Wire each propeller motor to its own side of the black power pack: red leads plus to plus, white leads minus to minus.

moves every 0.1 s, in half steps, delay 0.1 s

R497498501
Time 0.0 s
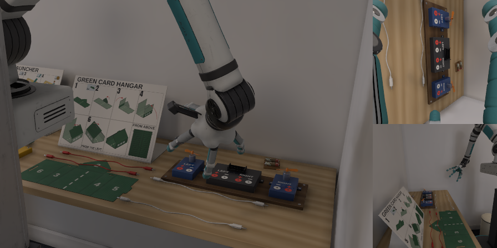C519 R514586471488561578594481529158t500410647i585472647m553573647r447573647l415472647e468461429

Ri502499499l498499499
Ri510497495l490497495
Ri519494489l481494489
Ri518494489l482494489
Ri516495489l484495489
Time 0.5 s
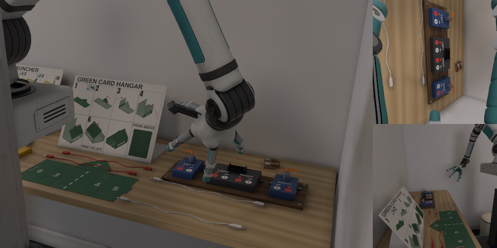C519 R514586471488561578594481529158t500410647i598468640m553573647r447573647l402468640e468461429

Ri512496491l488496491
Ri507498494l493498494
Ri504499496l496499496
hold
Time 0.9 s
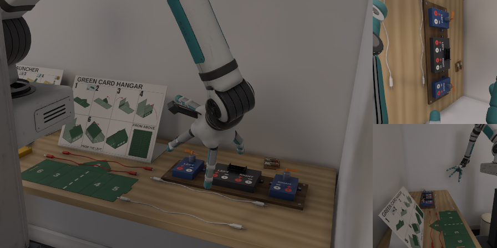C519 R514586471488561578594481529158t500410647i611464631m553573647r447573647l389464631e468461429

R492498514495494498500t500504500m498497500r502497500
R481496537488484497500t500507500m496494500r504494500
R467492564481472494500t500510500m494492500r506492500
R456490581475464488500t500510500m494492500r506492500
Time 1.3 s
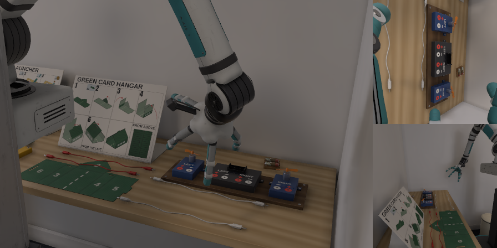C519 R511585475483565574591481538153t500415647i612464629m550568647r450568647l388464629e467460432

R451486592471458482500t500509500m494491500r506491500
R446482594470456480500t500507500m494491500r506491500
R445478592474456475500t500505500m494491500r506491500
R445474592478456472500t500505500m493491500r507491500
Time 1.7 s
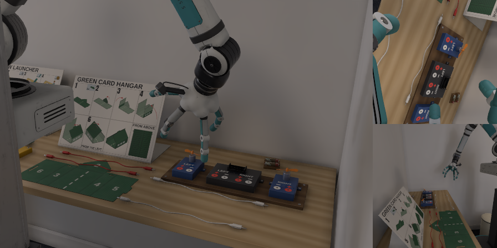C519 R500583494473582551572482567128t500427647i612464629m542558647r458558647l388464629e457453447

R444470589481458469500t500506500m493491500r507491500
R444466589484460467500t500507500m493491500r507491500
R443462586489462466500t500508500m493491500r507491500
R444460584493462466500t500508500m493491500r507491500
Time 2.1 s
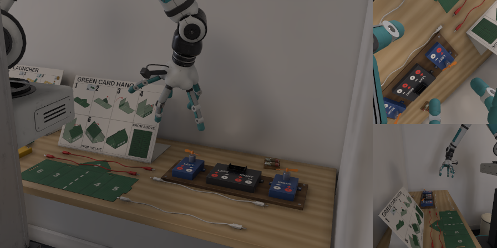C519 R489577513482593532543479588106t500434647i612464629m534547647r466547647l388464629e442446457

R444458580499464469500t500509500m493491500r507491500
R440458578502466470500t500509500m493490497r507490497
R437456575504468471500t500509500m493490493r507490493
R435456571506470472500t500509499m493490489r507490489
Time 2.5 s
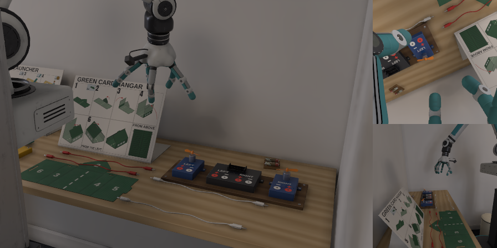C519 R477569531496596527513473596080t500445647i612464629m526536646r474536646l388464629e428441459

R433454566509470476500t500510499m494491488r506491488
R432454563511470476500t500511496m494492492r506492492
R431452561514472478500t500511492m494492496r506492496
R426452556515472481500t500511489m494491499r506491499
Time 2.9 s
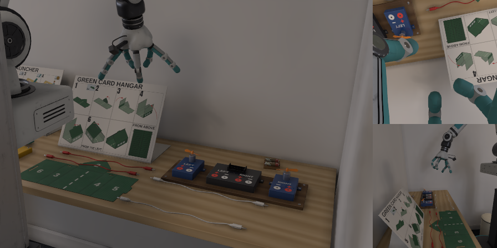C519 R463559546508594534486468594053t500457644i612464629m518525633r482525633l388464629e418438456

R423452553515472482500t500510490m497495500r503495500
R422452550516474483500t500510494m497496500r503496500
R420452545517474486500t500509497
R419454538517474488500t500508499
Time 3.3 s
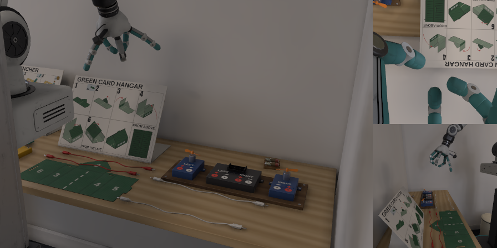C519 R447549558513588546464461585034t500470633i612464629m514518633r486518633l388464629e411437450

R427458530514478489500t500506500
R438466525512482492500t500502499
R460476515511488496500t500503498i500500501m498498498r502498498l500500501
R485488504t500502500m500499500r500499500
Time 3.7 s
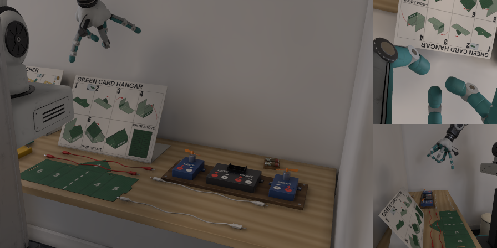C519 R432541565512582556448457574028t500477633i612464629m513517633r487517633l388464629e408436445

R498496499
Ri499500500m501501501r499501501l501500500
hold
Ri501500499l499500499
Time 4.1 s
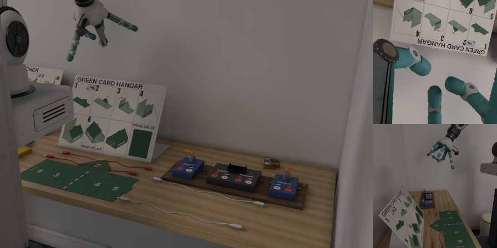C519 R431540565512581557448456573026t500479633i612464630m512517633r487517633l388464630e408436444

Ri504499496l496499496
R504498495i504499496l496499496
hold
Ri503499497l497499497
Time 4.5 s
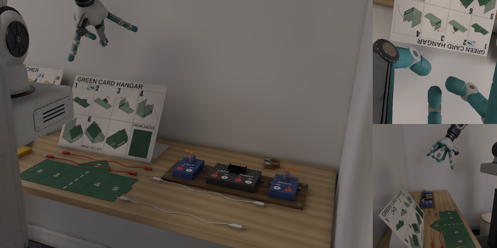C519 R431540565512581557448456573026t500479633i611464631m513517633r487517633l389464631e408436444

R502498496
hold
B500500499
B501500494
B502499485
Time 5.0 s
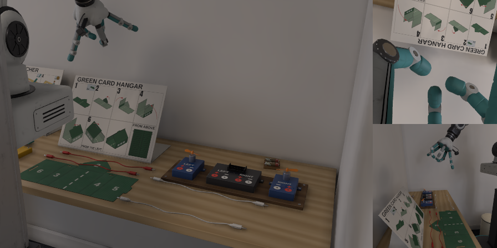C519 R431540565512581557448456573026t500479633i612464630m513517633r487517633l388464630e408436444

B503498474
B504497463
B505497453
B506497445
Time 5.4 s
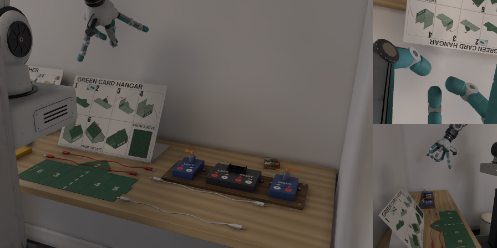C519 R442540563516581556453456577026t500479633i612464630m513517633r487517633l388464630e410436444

B507496437
B508495431
B508495425
B508495421
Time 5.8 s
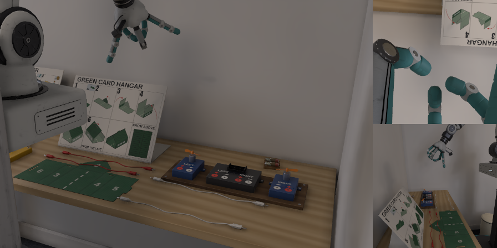C519 R469540556525581553468456584026t500479633i612464630m513517633r487517633l388464630e416436444

B509494419
B509494419
B509494419
B508495421
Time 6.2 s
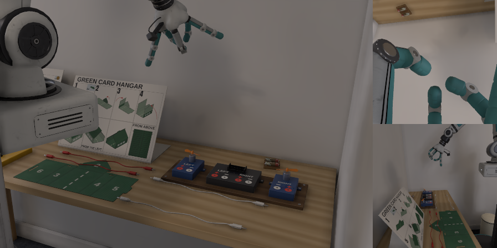C519 R502540539537581545488456589026t500479633i612464630m513517633r487517633l388464630e424436443

B508495424
B508495429
B507496436
B506497444
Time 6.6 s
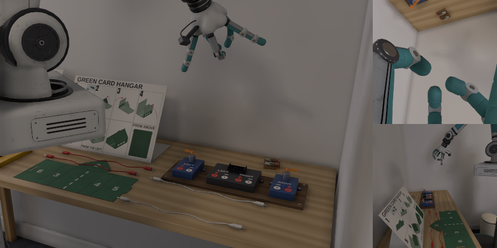C519 R529540516546581536508456589026t500479633i612464630m513517633r487517633l388464630e431436440

B505497452
B504497461
B503498471
B502499482
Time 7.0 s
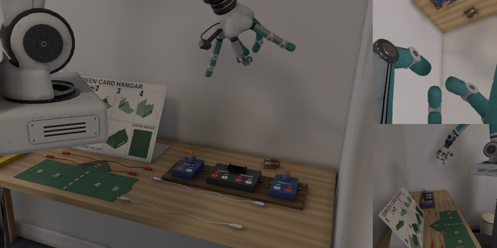C519 R543540498551581529521456587026t500479633i612464630m513517633r487517633l388464630e436436438

B501500492
hold
hold
hold
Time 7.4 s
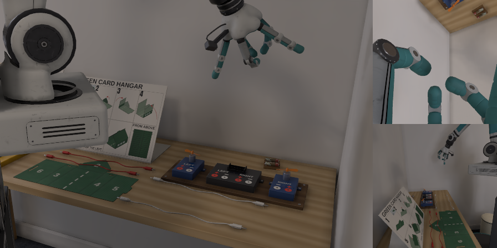C519 R546540494552581527524456586026t500479633i612464630m513517633r487517633l388464630e436436437

hold
hold
R499504497
R499512497e500512500
R499520497e498524499
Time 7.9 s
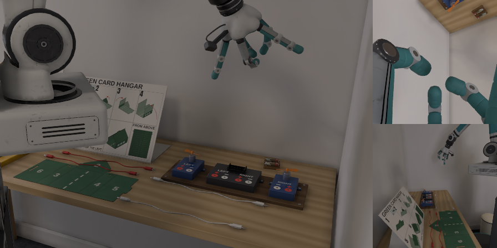C519 R546541494552581527524456586026t500479633i612464630m513517633r487517633l388464630e437436437

R499528497e496534498
R499536497e500540500
R499544497e502542501
R499552497e505542502
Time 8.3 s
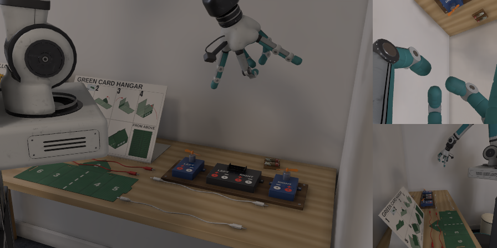C519 R546548494552581527524456586026t500479633i612464630m513517633r487517633l388464630e436442437

R499548497e504542502
R499544497e502542501
R499540497e500542500
R499540497e500542500
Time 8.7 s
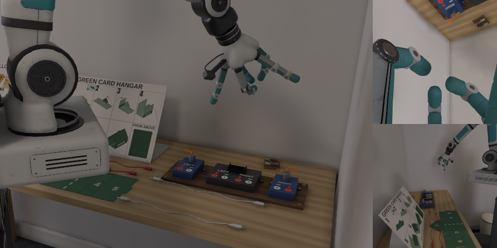C519 R546559494552581527524456586026t500479633i612464630m513517633r487517633l388464630e437452437

R500538496e498542499
R500540496e500542500
R499538497e500542500
R499542497e500542500
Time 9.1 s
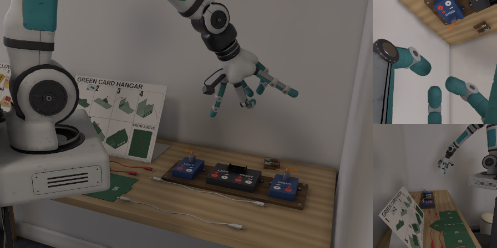C519 R546568494552581527524456586026t500479633i612464630m513517633r487517633l388464630e437460437

R499540497e500542500
R499538497e500542500
R499538497e500542500
R499540497e500542500
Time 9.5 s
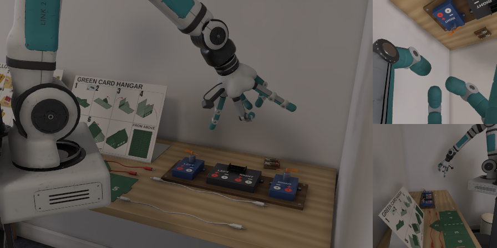C519 R546576494552581527524456586026t500479633i612464630m513517633r487517633l388464630e437469437

R499542497e502542501
R501540498e500542500
R499540497e500542500
R499540497e500542500
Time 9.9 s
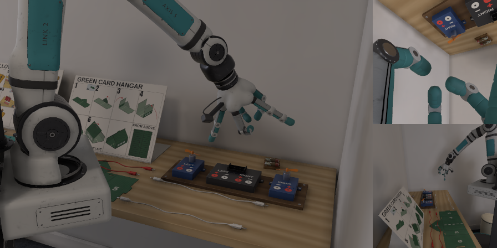C519 R546585494552581527524456586026t500479633i612464630m513517633r487517633l388464630e437478437

R499540497e500542500
R499538497e498542499
R499538497e500542500
R499538497e500542500
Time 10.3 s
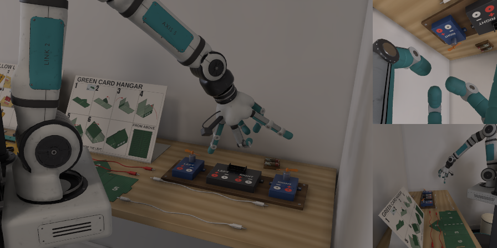C519 R546594494552581527524456586026t500479633i612464630m513517633r487517633l388464630e437487437

R501540498e500542500
R500542500e500542500
R498540499e500542500
R499532497e495540498
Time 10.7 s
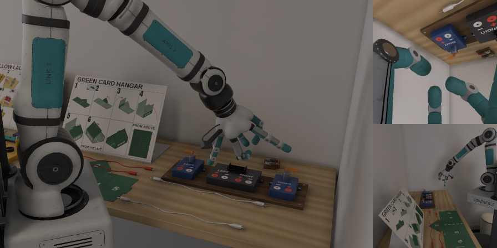C519 R546603494552581527524456586026t500479633i612464630m513517633r487517633l388464630e437496437

R499522497e493536497
R499514497e495524498
hold
hold
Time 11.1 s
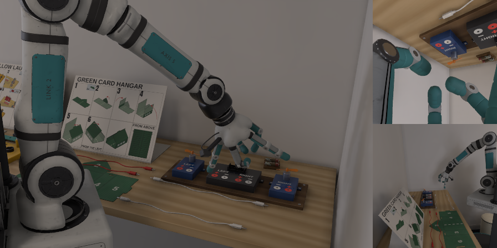C519 R546608494552581527524456586026t500479633i612464630m513517633r487517633l388464630e436504437

hold
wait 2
R505496502498500505500
R512492508494500513500
R520484518489500524500
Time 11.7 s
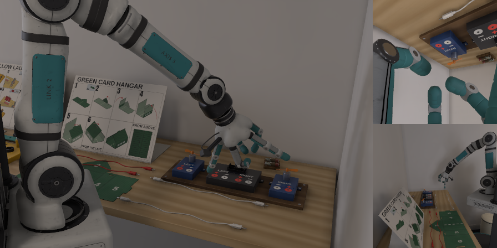C519 R546608494551582526525457587026t500479633i612464630m513517633r487517633l388464630e437504437

R528480526483502532500
R538486533481502537500
R541502536480500539500
R539530535482500536500
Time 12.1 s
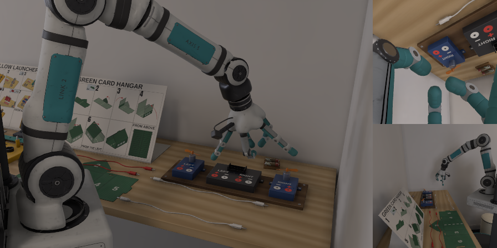C519 R551605499532593516533473590026t500479633i612464630m513517633r487517633l388464630e449506444

R536558532485502528500
R531584527491502520500
R527600523493500515500
R523604522494500513500
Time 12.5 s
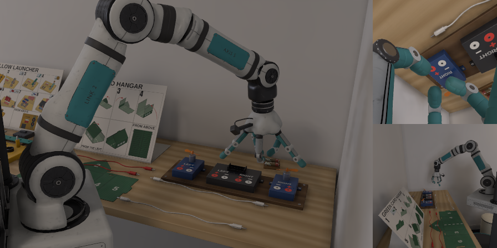C519 R559616507510599505538491592026t500479633i612464630m513517633r487517633l388464630e470516456

R522598519495502511500
R519584515496502509500
R514564513498500505500
R507534508499500502500
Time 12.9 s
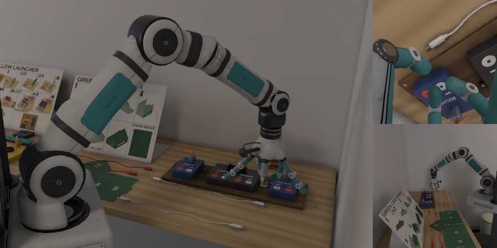C519 R563637511501600500539499592026t500479633i612464630m513517633r487517633l388464630e484528465

R502510501
hold
hold
R506494487499510497500
